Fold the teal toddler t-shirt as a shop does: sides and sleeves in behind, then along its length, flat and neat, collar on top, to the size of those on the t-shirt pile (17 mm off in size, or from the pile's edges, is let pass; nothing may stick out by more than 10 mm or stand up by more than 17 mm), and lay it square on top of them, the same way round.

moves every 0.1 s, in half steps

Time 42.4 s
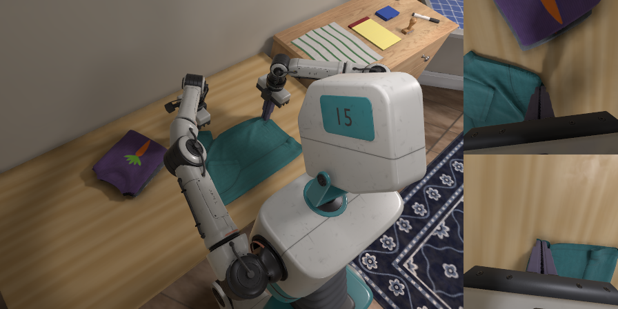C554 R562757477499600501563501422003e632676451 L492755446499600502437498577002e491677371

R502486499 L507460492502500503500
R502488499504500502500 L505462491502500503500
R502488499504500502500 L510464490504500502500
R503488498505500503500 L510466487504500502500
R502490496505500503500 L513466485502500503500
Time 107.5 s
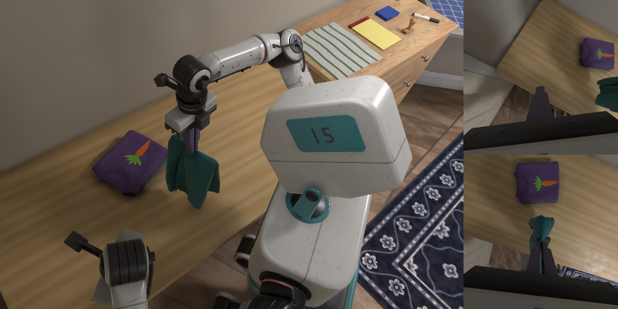C554 R494692387501600500566500575005e550640434 L457698307473594521525485596000e492669228

R486496498497526502500
R484496500497530502500
R482496499498534504500
R482494499498536504500
R482494499497536502500
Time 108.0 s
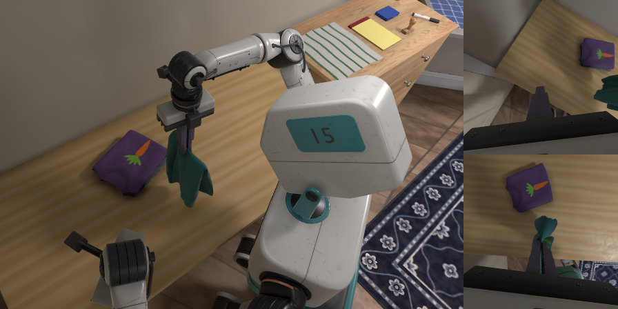C554 R489691386497600497586504552005e550639433 L457698306473594521525485596000e492669228

R482496499495534504500e504490492
R482496499497534505500
R482496499498536504500
R482496499497536502500
R480496500497536502500
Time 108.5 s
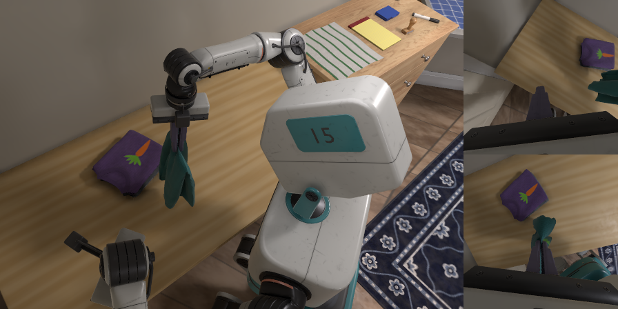C554 R484690386493600496598507521005e550637430 L457698306473594521525485596000e492669227

R480496500495534504500
R479496499495534504500
R479496499494534502500
R479496499492534503500e500494490
R480498498490534503500e502494493
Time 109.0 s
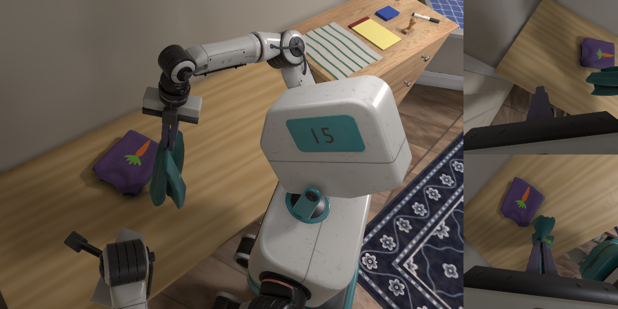C554 R478689386489599493599510488005e549636428 L457698306473594521525485596000e492669227

R480496498490534503500
R479498499490534500500
R477498500490534500500
R476498499490534503500
R478496497490534503500
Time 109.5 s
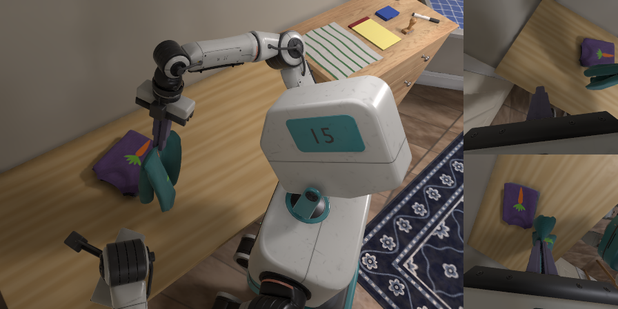C554 R472689385485598487590508456005e549636427 L457698307473594521525485596000e492669228

R476496499491534502500
R476498499491534502500
R477498500490534503500
R477496500490532503500
R486498501493520501500
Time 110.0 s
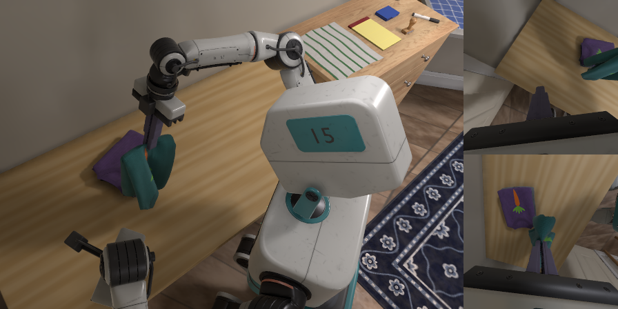C554 R466688385479596484572504431004e548636426 L457698307473594521525485596000e492669228

hold
hold
hold
hold
hold
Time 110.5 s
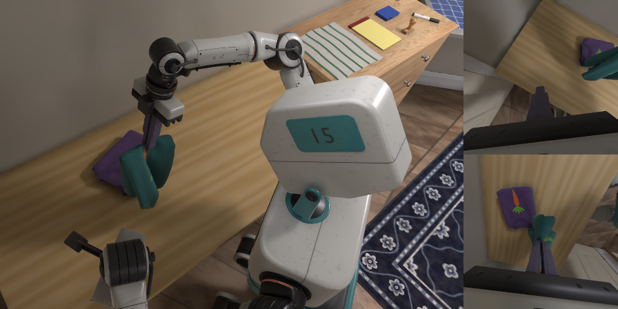C554 R466688385479596484572504430004e548636426 L457698307473594521525485596000e492669228

hold
R502498499
hold
hold
hold
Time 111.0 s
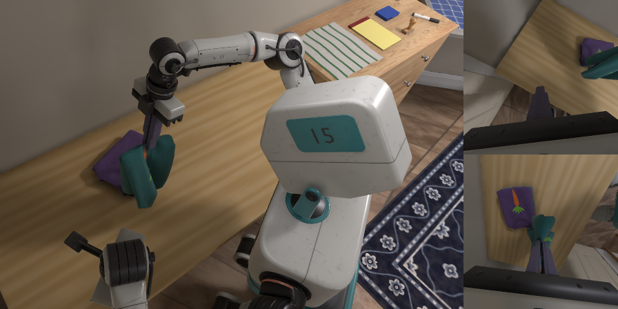C554 R466688385479596484572504430004e548636426 L457698306473594521525485596000e492669228

R489500499494514499500e498496491
R479500499489528499500
R474500500485532497500
R475500497482530496500
R473500498482530496500
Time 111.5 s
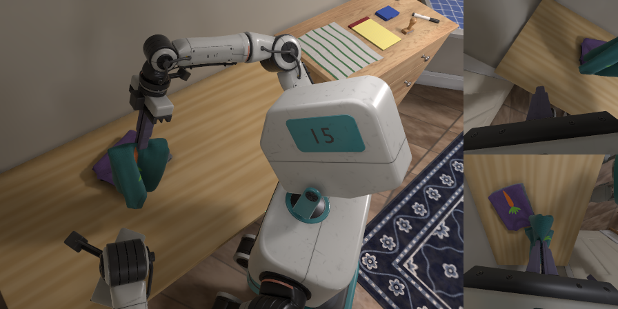C554 R461688384477595477553492415004e546637425 L457698307473594521525485596000e492669228

R476500499482530496500
R474502500480530498500
R472500499480530498500
R472500499482530496500
R473502498482530496500
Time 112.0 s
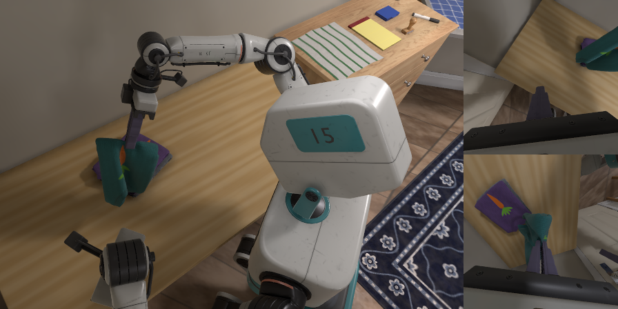C554 R453688384473591468527475407004e543640425 L457698306473594521525485596000e492669228

R473502498482530496500
R470500501480530498500
R469502499479528496500
R469502499478526494500
R468502498475522491500
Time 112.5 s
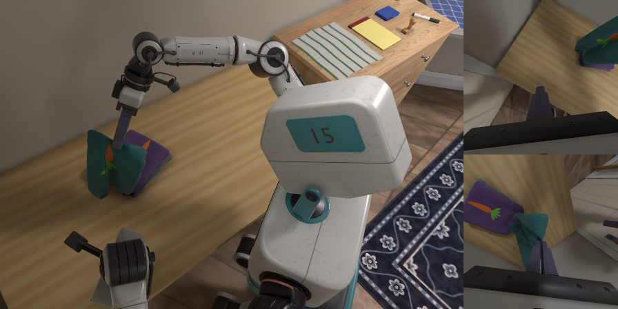C554 R445689384468585458501456410004e540644426 L457698307473594521525485596000e492669228

R466502496473520491500
R465504497473520491500
R463504498473520491500
R463504498473518491500
R463504498473518491500
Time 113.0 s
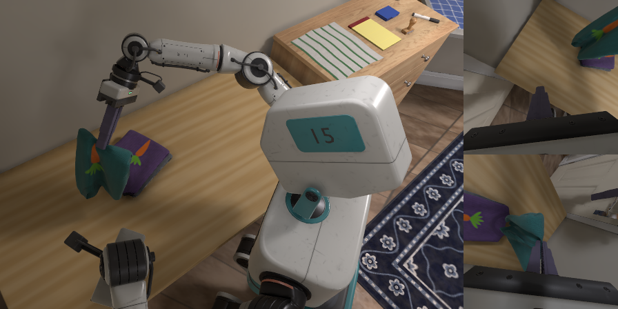C554 R435690383467575443481436426004e532653425 L457698306473594521525485596000e492669228

R463504498473518491500
R466502499477516493500
R473502498482512494500
R482502499486510495500
R490502500
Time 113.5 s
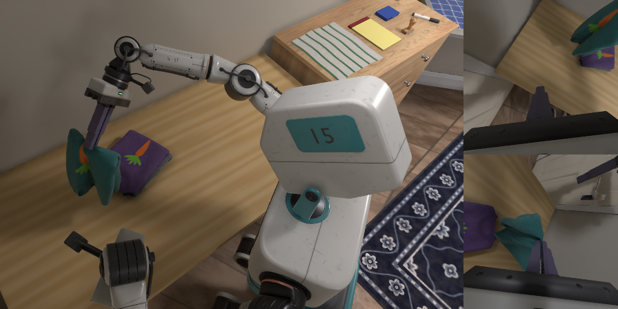C554 R428691383464567435468426441004e526661422 L457698306473594521525485596000e492669228

hold
hold
hold
hold
hold
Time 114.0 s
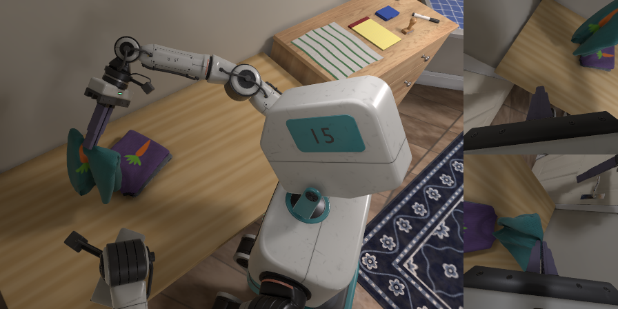C554 R428691383464567435468426441004e526662422 L457698307473594521525485596000e492669228

hold
hold
hold
hold
hold
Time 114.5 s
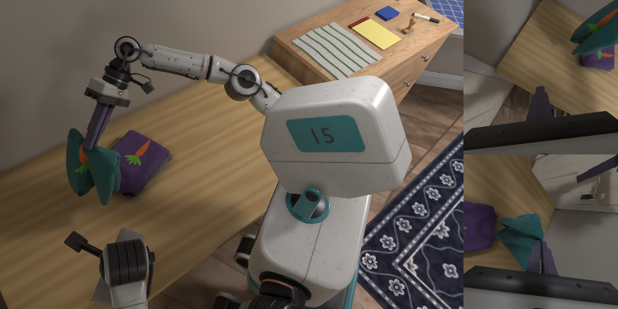C554 R428691383464567435468426441004e526662422 L457698306473594521525485596000e492669228

hold
hold
hold
hold
hold
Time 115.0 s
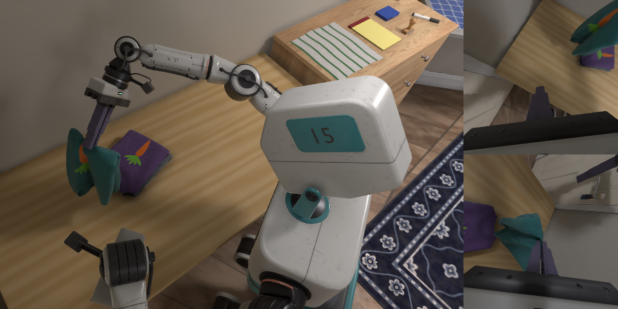C554 R428691383464567435468426441004e526662422 L457698306473594521525485596000e492669228

hold
R495502491496500501500
R489506483492500503500
R486512476489500506500
R486516476488500507500
R488520481487500505500
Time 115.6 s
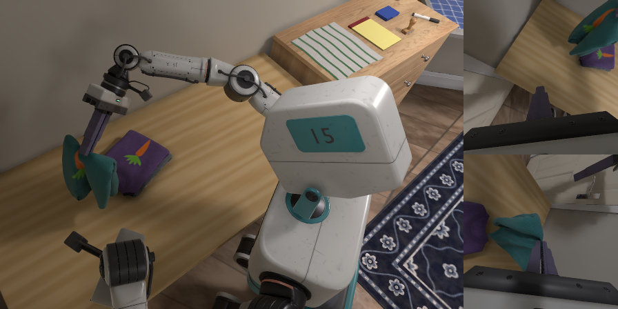C554 R426693378462561430471421446004e525664424 L457698306473594521525485596000e492669228

R490522487487500505500
R496528495491500505500e507512522
R500532500494500505500
R502532503
R503530508496500501500
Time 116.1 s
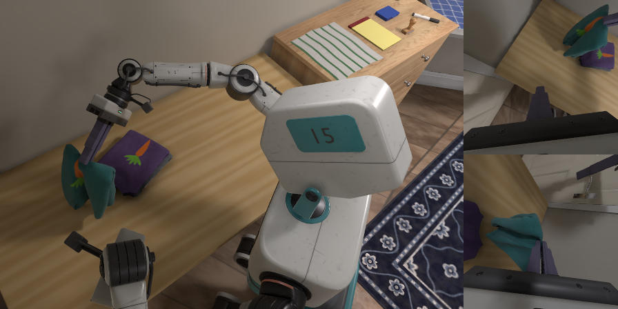C554 R424701377460554426474416452004e527668430 L457698307473594521525485596000e492669227

R507520512
R512512519
R515506526
R518506532
R519504534
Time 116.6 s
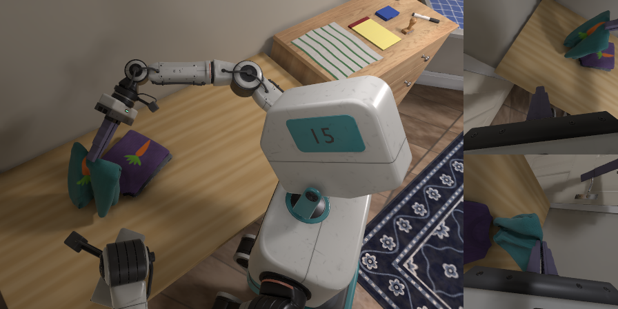C554 R428705383460553425475415454004e530670436 L457698306473594521525485596000e492669227

R518504529
R518502529502500499500
R516502530
R515500529502500499500
R515502529
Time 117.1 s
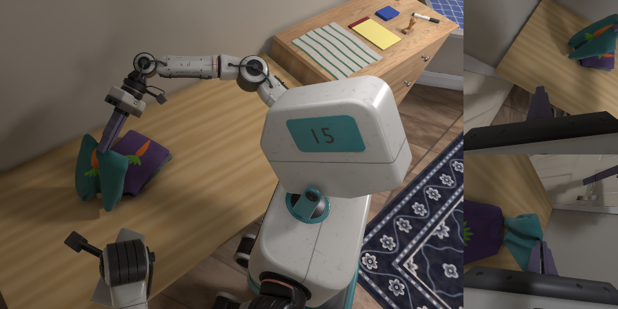C554 R432705391460554426474416453004e534670441 L457698307473594521525485596000e492669227

R515506526502500499500
R515510526502500499500
R514514524502500499500
R514520524502500499500
R514522524502500499500
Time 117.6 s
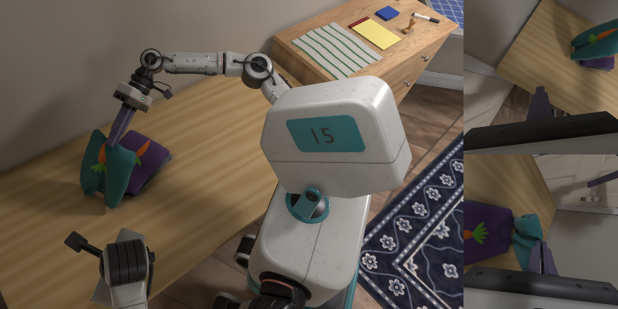C554 R436709398460556427473417451004e538670446 L457698306473594521525485596000e492669227

R513522526502500499500
R513522523502500499500e510500510
R513524523502500499500
R513520523502500499500
R513522523
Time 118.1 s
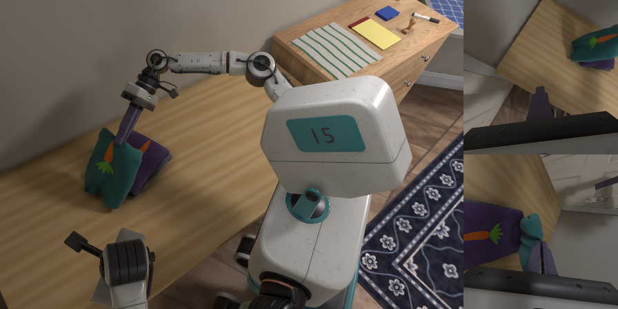C554 R440715405461558428472418450004e541672449 L457698307473594521525485596000e492669227

R513522523502500499500
R512522521
R512520519
R511518517
R507514515
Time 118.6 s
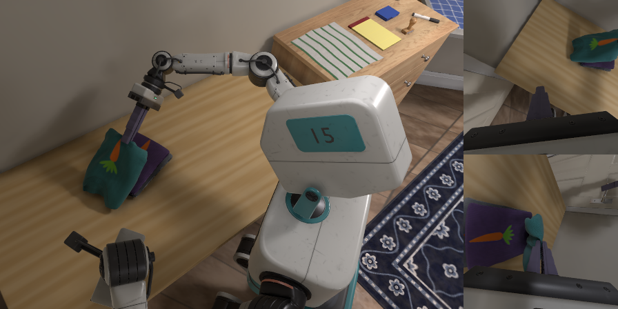C554 R443720410461558429472419449004e544674452 L457698306473594521525485596000e492669227

R505510509502500499500
hold
R501500502500500500500
hold
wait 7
R502504503
